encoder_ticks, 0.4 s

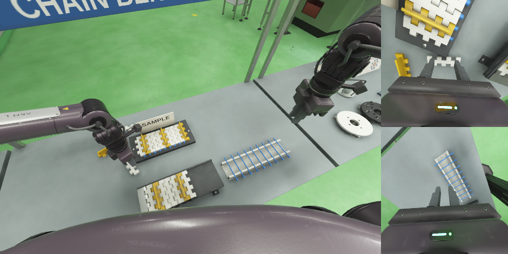R joints 145 69 -144 108 -84 16 41, 422 -399 247, -1 0 -100, -99 17 0, 19. L joints 91 53 -116 113 -66 -9 93, 398 228 59, 0 0 -100, -82 -58 0, 50. Torso joints 805. Base. Camera 127 -6 665, 56 -5 -83, -8 -100 0
3702,2834,405,3274,1093,2228,2510,19,3085,2651,723,3333,1296,1945,3108,50,805,0,0,2048

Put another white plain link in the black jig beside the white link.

3702,2833,405,3274,1092,2228,2510,19,3079,2656,723,3326,1304,1941,3114,50,805,0,0,2048
